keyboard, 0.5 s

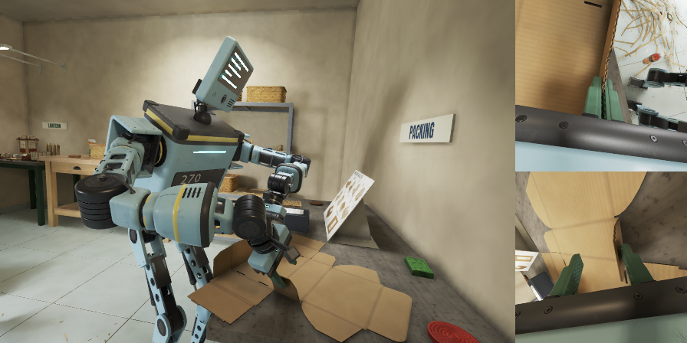R 88 320 578, 47 79 41, -46 61 -65, 55. L 26 330 814, -30 86 -41, -81 0 59, 3. Base. Camera 391, 1 12 99, 100 -5 0

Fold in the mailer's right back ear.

R> d34 f19 w47 k12 j9 x1 L> f2 l1 x2
